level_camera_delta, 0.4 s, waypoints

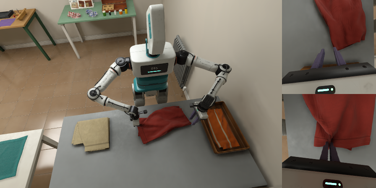R -70 1124 467, 8 100 1, 9 0 -100, 7. L 356 1009 441, -16 98 -11, -14 9 99, 39. Base. Camera 1143, -3 82 58, 100 4 0

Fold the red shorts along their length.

R502482495500500500499 L500500500 B500500500
